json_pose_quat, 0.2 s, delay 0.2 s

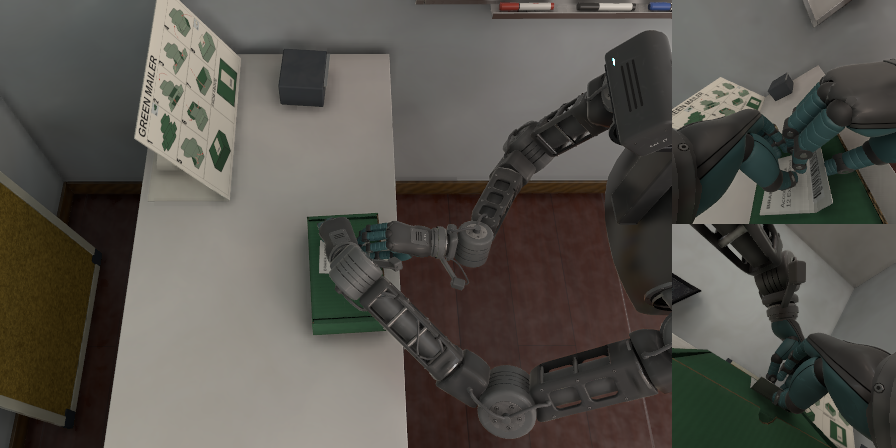R 558 -11 886, 82 -3 -57, 57 -1 82, 17, tips 15 29 124, 21 62 125, 4 60 124, -12 59 122. L 607 -31 875, 4 -15 -99, -30 94 -16, 31, tips 16 -24 125, 21 -70 125, 4 -70 125, -13 -71 122. Base. Camera 615 545 2147, 0 -44 -90, -100 0 0
{"right": {"position": [0.558, -0.011, 0.886], "rotation": [0.334, 0.637, 0.618, 0.318], "gripper": 0.017, "thumb": [0.015, 0.029, 0.124], "index": [0.021, 0.062, 0.125], "middle": [0.004, 0.060, 0.124], "ring": [-0.012, 0.059, 0.122]}, "left": {"position": [0.607, -0.031, 0.875], "rotation": [0.009, -0.151, 0.985, -0.079], "gripper": 0.031, "thumb": [0.016, -0.024, 0.125], "index": [0.021, -0.070, 0.125], "middle": [0.004, -0.070, 0.125], "ring": [-0.013, -0.071, 0.122]}, "base": [0.000, 0.000, 0.000]}

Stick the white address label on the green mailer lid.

{"right": {"position": [0.557, -0.011, 0.889], "gripper": 0.021, "thumb": [0.015, 0.027, 0.124], "index": [0.021, 0.063, 0.126], "middle": [0.004, 0.063, 0.125], "ring": [-0.012, 0.064, 0.121]}, "left": {"position": [0.607, -0.031, 0.863], "rotation": [0.010, -0.150, 0.985, -0.082], "gripper": 0.035, "thumb": [0.009, -0.020, 0.125], "ring": [-0.013, -0.070, 0.122]}}
